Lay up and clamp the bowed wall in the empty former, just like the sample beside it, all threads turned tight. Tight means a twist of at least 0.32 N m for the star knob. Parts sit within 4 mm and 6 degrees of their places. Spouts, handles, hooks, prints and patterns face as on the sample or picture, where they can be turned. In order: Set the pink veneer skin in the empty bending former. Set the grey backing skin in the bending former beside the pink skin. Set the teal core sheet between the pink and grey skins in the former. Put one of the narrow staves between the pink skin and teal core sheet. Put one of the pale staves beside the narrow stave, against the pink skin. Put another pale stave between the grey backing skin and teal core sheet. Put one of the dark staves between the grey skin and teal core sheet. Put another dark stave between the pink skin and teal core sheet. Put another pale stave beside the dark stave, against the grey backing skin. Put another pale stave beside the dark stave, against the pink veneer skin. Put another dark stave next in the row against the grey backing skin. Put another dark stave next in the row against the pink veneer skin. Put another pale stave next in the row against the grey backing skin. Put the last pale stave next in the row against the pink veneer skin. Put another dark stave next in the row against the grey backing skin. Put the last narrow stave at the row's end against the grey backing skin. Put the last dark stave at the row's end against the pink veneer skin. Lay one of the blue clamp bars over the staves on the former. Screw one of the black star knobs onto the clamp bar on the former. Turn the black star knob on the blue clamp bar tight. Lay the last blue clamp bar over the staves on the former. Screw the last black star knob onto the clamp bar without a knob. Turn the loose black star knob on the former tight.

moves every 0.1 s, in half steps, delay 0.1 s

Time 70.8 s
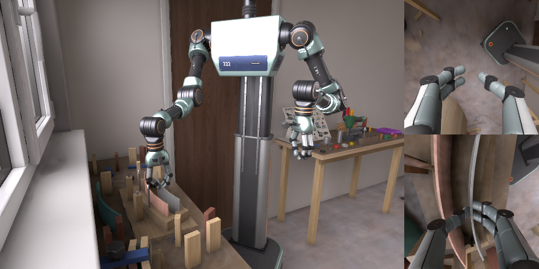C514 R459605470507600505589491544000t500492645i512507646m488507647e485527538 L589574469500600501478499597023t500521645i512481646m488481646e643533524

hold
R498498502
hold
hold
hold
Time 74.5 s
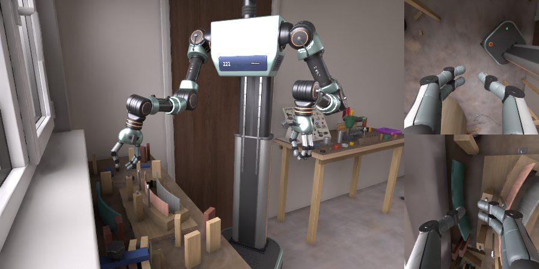C514 R424585473470595491581530551022t500480645i512519647m488520647e479532548 L588574469500600501478499597023t500521645i512481646m488481646e643533524

B514509500
B528518501
B537524502
B538524502
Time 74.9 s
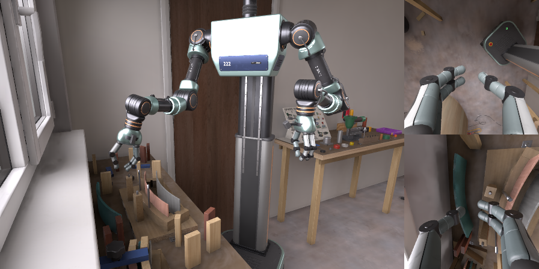C514 R425584466471595490581530551022t500480645i512519647m488520647e480532542 L589573463500600500478500597023t500521645i512481646m488481646e643533518

B529518501
B513508500
hold
hold
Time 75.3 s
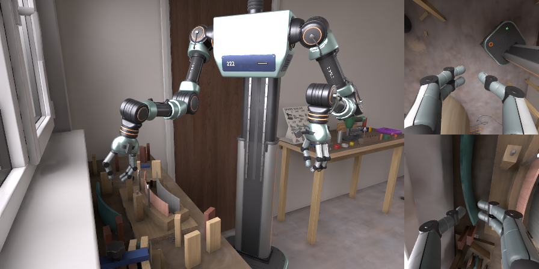C514 R427586449470595492581529551022t500480645i512519647m488520647e481532527 L590575446500600502477498597023t500521645i512481646m488481646e644533504

hold
hold
hold
hold
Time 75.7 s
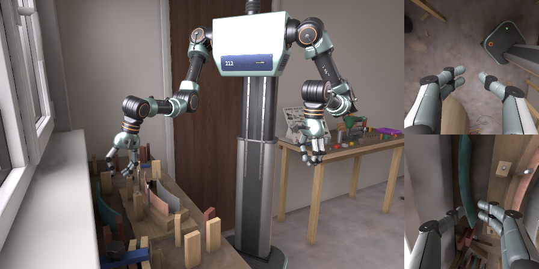C514 R426584454471595491581530551022t500480645i512519647m488520647e481532529 L590573451500600500477500597023t500521645i512481646m488481646e644533506

hold
hold
hold
hold
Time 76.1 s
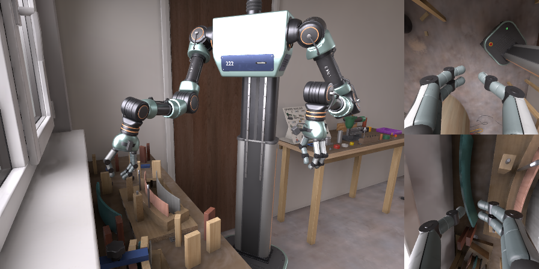C514 R426585452470595491581530551022t500480645i512519647m488520647e481532528 L590574449500600501477499597023t500521645i512481646m488481646e644533505

R492506502
R482518499500498500500
R466534502500496500500
R451546507500494500500
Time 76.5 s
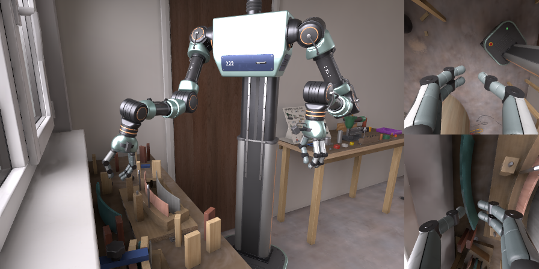C514 R424587453471595491580530552022t500480645i512519647m488520647e480532528 L590574449500600501477499597023t500521645i512481646m488481646e644533505

R443552513500492500500
R447554513
R461540508498496500500 L500498502
R474524504
